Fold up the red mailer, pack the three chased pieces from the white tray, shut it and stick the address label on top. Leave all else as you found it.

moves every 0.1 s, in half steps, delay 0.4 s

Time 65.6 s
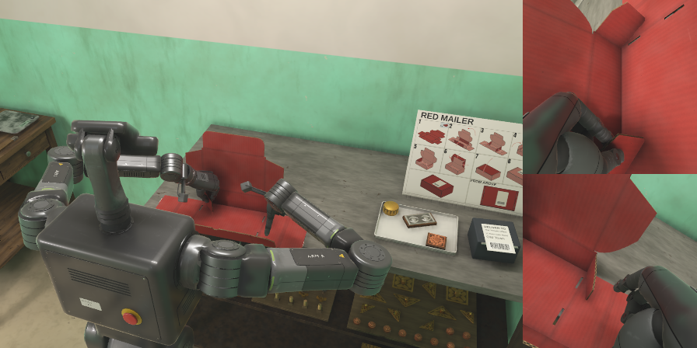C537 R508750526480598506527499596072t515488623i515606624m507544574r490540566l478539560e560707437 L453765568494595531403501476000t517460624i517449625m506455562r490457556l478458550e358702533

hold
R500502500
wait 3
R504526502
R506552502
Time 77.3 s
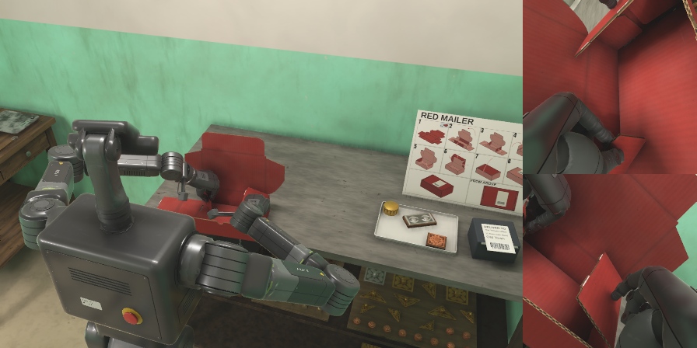C537 R493757535506595531511469594050t515503624i514591625m506544574r490540566l479539560e545735444 L453764568493595530403500476000t517460624i517449625m506455562r490457556l478458550e358702534

R509506484499470493500t499500500
R510504491499470493500t499499500i500495501
R510504497500472494500t499502500
R508504497500484496500t500508500i499490500m500500497r500500498l500500498
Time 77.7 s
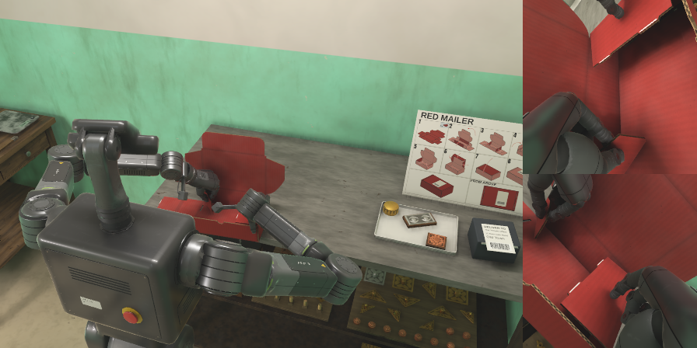C537 R493758535506598518497482598049t516504625i516593625m506544574r490540566l479539560e547730448 L453764569493595530403500476000t517460624i517449625m506455562r490457556l478458550e358701534

Rt501514500i500485500r500500497l501500497
R500504496t501514500i500483500m500500497
Rt500492500i500503500m500500502r500500502l500500501
Rt501488499i499507499r500500502
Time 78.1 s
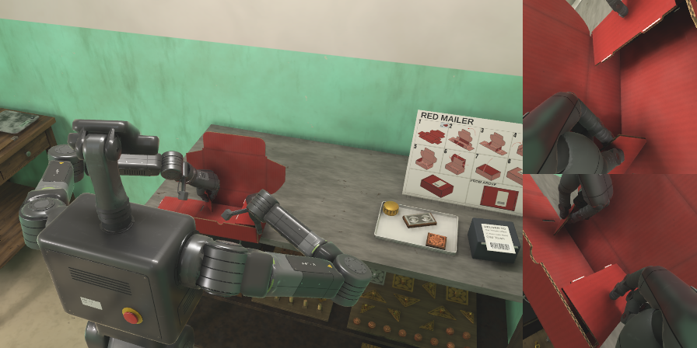C537 R495758534506598520476482595048t515505625i516592626m506544574r490540566l479539560e551725444 L453764568493595529403500476000t517460624i517449625m506455562r490457556l478458550e358701534

Rt501486499i499509499
R501504498498500499500t500495499i499506499r500500501l500500501
Rt500501500i500504500
R501502498500498500500t500505500i500496500
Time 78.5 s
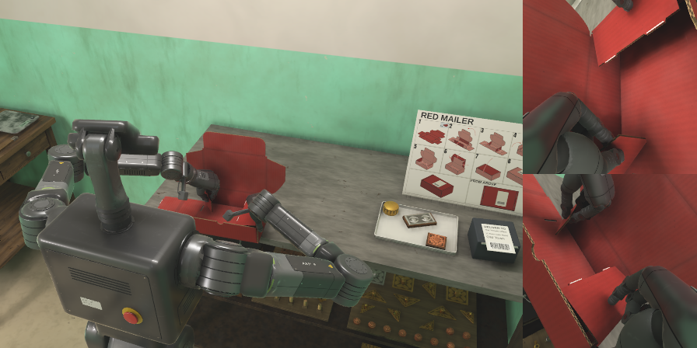C537 R495758534506598520475482595039t514510625i515585626m506544573r490540565l479539558e552725443 L453764568493595529403500476000t517460624i517449625m506455562r490457556l478458550e358701534

R504502491502488501500t500510500i500488500e512484486
R506502485504478502500t500513500i501486500
R506502490503476499500t500512500i501486500
R504504495501480498500t500511500i501486500
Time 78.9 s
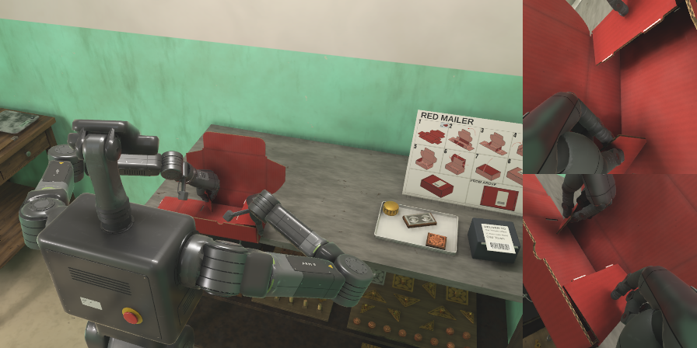C537 R495758534506598520475482595052t515502624i514593625m506544574r490540566l479539559e552725443 L453764568493595529403500476000t517460624i517449625m506455562r490457556l478458550e358701534

R502504501501482498500t500509500i501487500
R503504503503480497500t500507500i501488500
R502506505504476495500t500501500i501494500
R504506506504472495500t501514497i502481497m500500498r500500498l500500498
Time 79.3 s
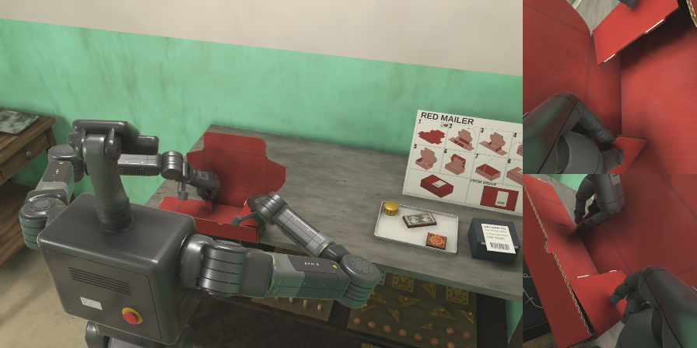C537 R496758532503597524461479590033t515515624i514584625m506544574r490540566l479539560e555721439 L453764568493595529403500476000t517460624i517449625m506455562r490457556l478458550e358701534

R504506506504466495500t503528491i505468491m500500497r500500497l501500497
R504506506504460495500t504535486i506461486m500500497
R505506504506454496500t503524491i504473490m500500497r500500497l501501497
R504508506506454496500t503513496i501486496m500500497r500500497
